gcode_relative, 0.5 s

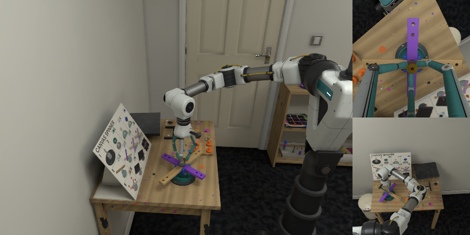R 549 -114 103, 0 0 -100, 91 42 0, 24, tips 0 -16 199, 17 10 199, -16 9 199. Base. Camera 506 871 900, 6 -86 -50, -100 -7 0

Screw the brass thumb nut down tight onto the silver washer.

G91 G1 X0.1 Y-0.8 Z-7.2 A0.0 B0.0 C0.0 S8.5
